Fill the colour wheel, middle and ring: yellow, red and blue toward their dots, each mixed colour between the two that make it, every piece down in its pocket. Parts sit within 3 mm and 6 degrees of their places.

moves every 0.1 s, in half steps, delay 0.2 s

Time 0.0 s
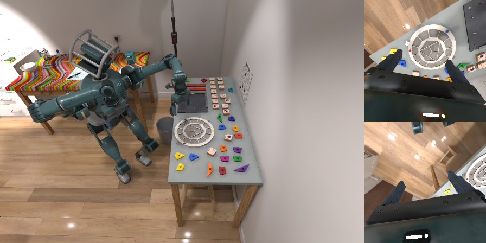C544 R410673430500600500568500574110e339632408 L491690471500600500567500574110e475647543

hold
B503503503
B511509512
B521517524
B529525533
B534529538
B535529539
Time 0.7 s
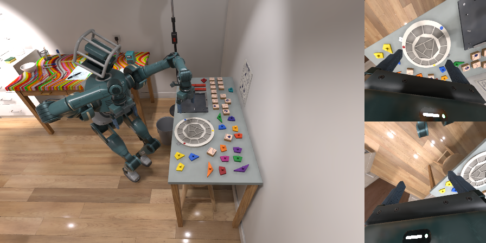C544 R426673433501600500563500578110e356632407 L504690479500600500562500578110e484647550

B531526535
B524521527
B515513517
hold
hold
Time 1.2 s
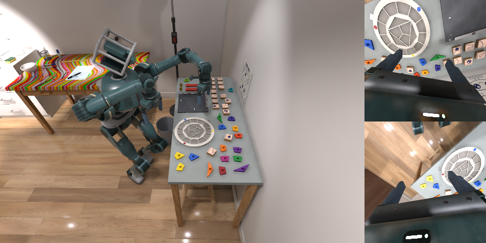C544 R455674442500600500553500585110e387632407 L528690496500600500553500585110e498647564

hold
hold
hold
hold
L501500524500492500460
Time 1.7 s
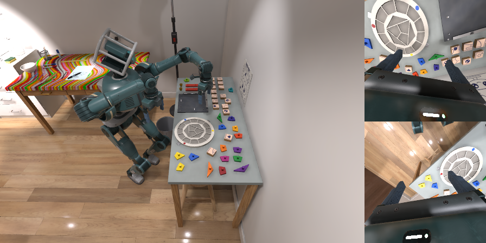C544 R455674442500600500553500585110e389632407 L528690497500600500553500585110e500647565

L506502554500482500460
L507506580500474500460
L507512594500470500460
L508516598500470500460
L508522598500470500460
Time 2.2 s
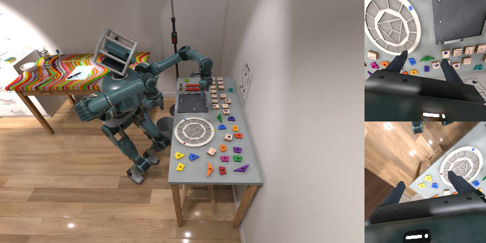C544 R455673442500600500553500585110e390632407 L529691510500600500539500592082e499649575

L508528596500470500460e477522578
L509530594500468502500
L509532590500470502500
L509536590502472500500
L507538590502472500500
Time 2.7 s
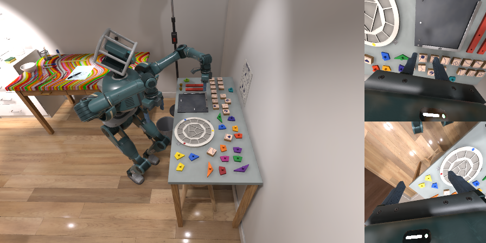C544 R455673442500600500553500585110e390632407 L531699539500600499508501600032e492658602

L507538590500472500500
L508538586500472500500
L508538586500472500500
L509540588500472500500
L509538588502472500500
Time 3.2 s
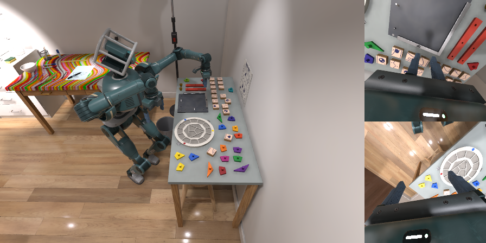C544 R455674442500600500553500585110e390632407 L533710564500600499481501598028e483669617

L509536588502472500500
L507536590500470500500
L507536592500470500500
L509532590500472500500
L509528592500470500500
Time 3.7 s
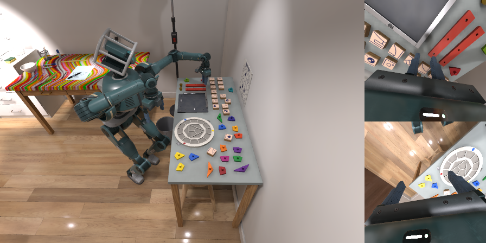C544 R455673442500600500553500585110e390632407 L535721589500600500454500589028e472679627

L510526596502468500500e473524512
L508522598502468500500
L508516598500470500500
L508512596500470500500
L508508586502472500500
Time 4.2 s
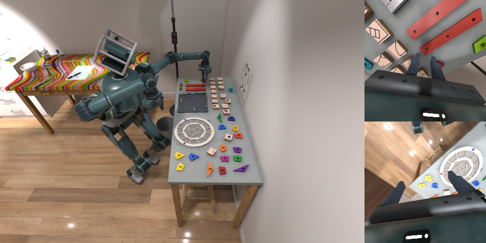C544 R455674442500600500553500585110e390632407 L538727616499600500430500571028e466684631

L506512558502480500500
L504518530500490498500
L502514512
hold
hold
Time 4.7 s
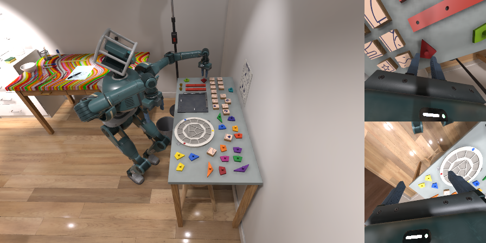C544 R455673442500600500553500585110e390632407 L539731630500600499420501559028e465684631

hold
hold
L496510499
L492522499502500502497
L494530499
L496532499500500500496e494514501
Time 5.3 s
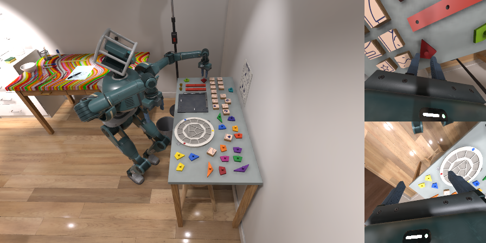C544 R455673442500600500553500585110e390632407 L538732629500600500420500560028e464685631

L498524500e496512501
L500516500
L500510500
hold
hold
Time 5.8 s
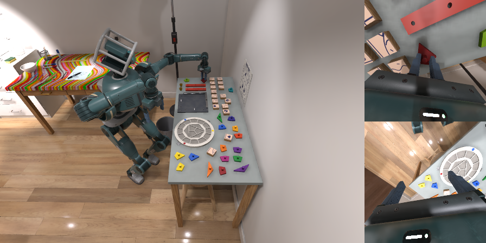C544 R455673442500600500553500585110e390632407 L537739629500600500420499560023e463686632

L500498500500500500478
hold
hold
hold
hold
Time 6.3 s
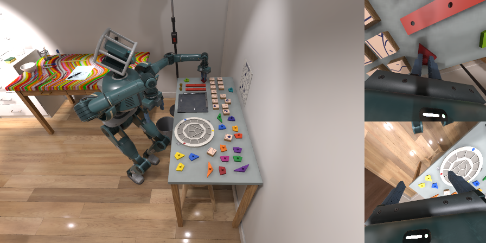C544 R455674442500600500553500585110e390632407 L538739629500600500420499560013e463686632

hold
L500482500
L499462496
L495446480500502500500
L492442459500504500500
L486460429502506500500
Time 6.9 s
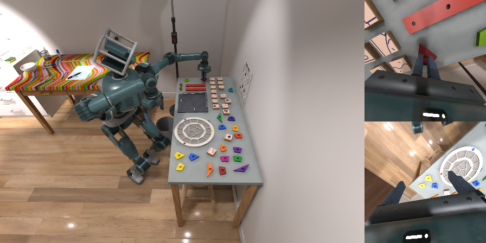C544 R455673442500600500553500585110e390632407 L537733628500600500420500560012e463686632

L481482408502508500500
L477494398500510500500
L479498394500510500500e511496494
L479502394500508500500e521496489
L479502394500510500500
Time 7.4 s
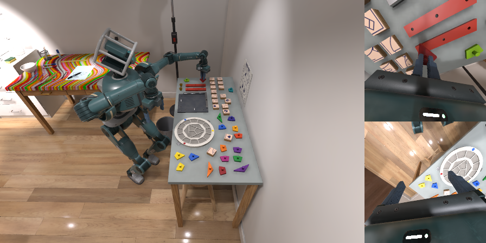C544 R455674442500600500553500585110e390632407 L533726606501600502425499566012e464684631

L479500396500510500500
L479502394500510500500
L478502392500510500500
L477500396500508500500
L479500396502508500500
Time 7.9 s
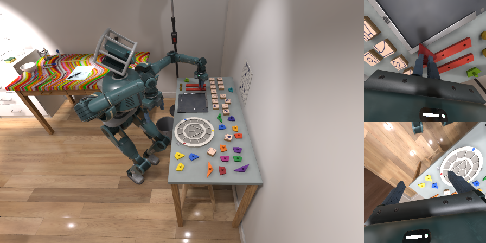C544 R455673442500600500553500585110e390632407 L527726576502600503431499572012e474678625

L479500394502510500500
L479500396500510500500e552458442
L479500396500510500500e551456434
L479500396500510500500e550462426
L479502396500510500500e547466419
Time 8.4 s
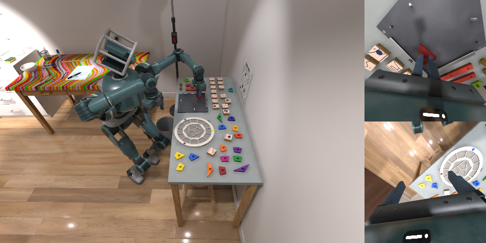C544 R455674442500600500553500585110e390632407 L521726547502600505438498578012e489666610

L479500394500510500500
L479498394502510500500
L479500398502510500500
L479500396500510500500
L479500396500508498500e517486396
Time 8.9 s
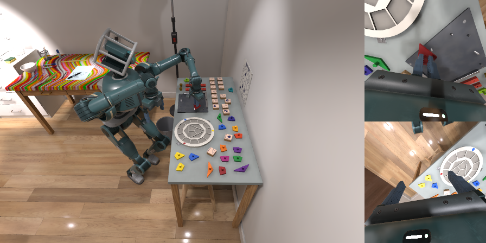C544 R455673442500600500553500585110e390632407 L515726518503600507445496584012e500659584

L479500396502508498500e509486396
L479500396502510500500e503494396
L479500396500510500500e497500397
L479500394500510500500e489502396
L479502398502510500500
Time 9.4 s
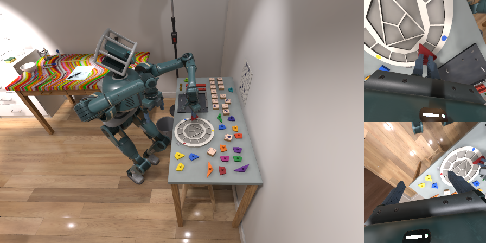C544 R455673442500600500553500585110e390632407 L509726489504600508453495588012e503657555

L481514412500508500500
L486526429500506500500
L492532461500504498500
L498528488
L500518502
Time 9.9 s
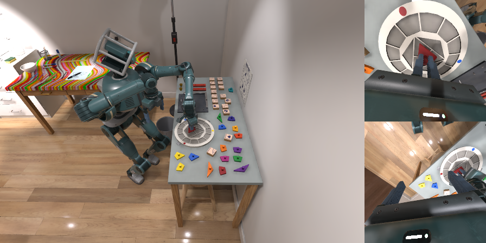C544 R455674442500600500553500585110e390632407 L504730465504599510460493591012e498661533

hold
hold
hold
L508498501
L514498502
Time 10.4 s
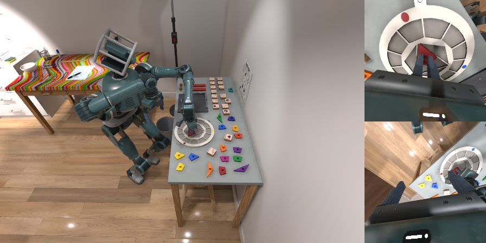C544 R455673442500600500553500585110e390632407 L504733465505599509460494591012e498662533

L508502503
L502508502500498500500
L500512500
L500510498
L497506496
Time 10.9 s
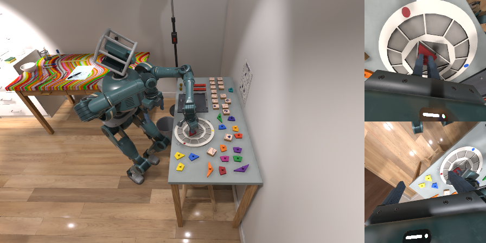C544 R455673442500600500553500585110e390632407 L506735465505599509459494591012e499663533

L497502496498500500500
L500504498495500505500
L500506500491500507500
L500508502489500506500
L502508502491500505500
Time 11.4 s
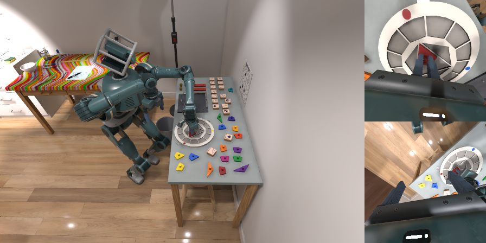C544 R455673442500600500553500585110e390632407 L505736465503600506459495591012e499664533

L502506502
hold
L500504502500500500500
hold
hold
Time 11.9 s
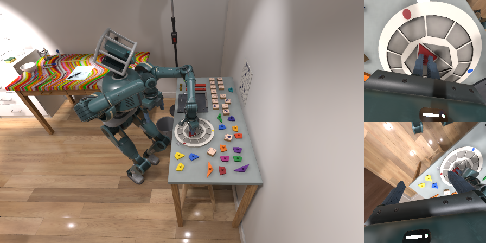C544 R455673442500600500553500585110e390632407 L506737465500600500459499591012e501666537

L500500500500500500500
hold
hold
hold
L500500500500500500516
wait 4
